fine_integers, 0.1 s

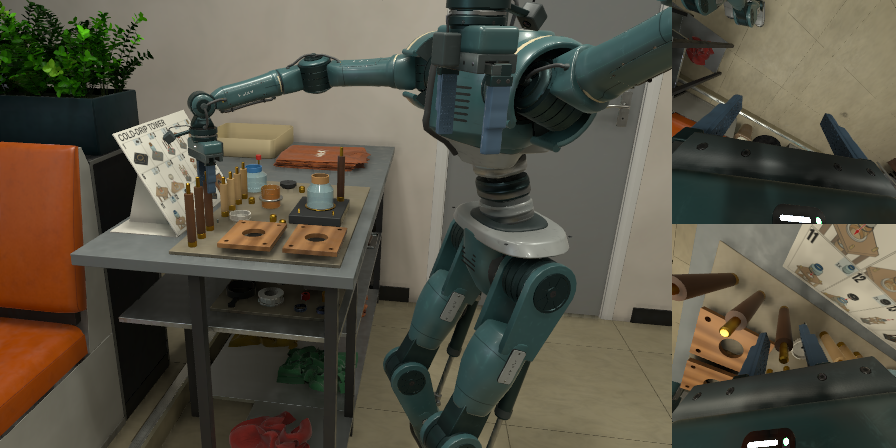R 584 -402 131, -1 0 -100, 37 -93 0, 42. L 290 420 413, 0 0 -100, 0 100 0, 110. Base. Camera 603 1025 534, -23 -91 -34, -97 24 2
58356,-40182,13122,-30823,-5980,75,4210,29008,41967,41271,-5,31412,2,11000,0,0,0

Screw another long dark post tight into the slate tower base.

58353,-40182,12322,-30829,-5988,42,4210,29009,41978,41263,-6,31413,2,11000,-7,-11,0
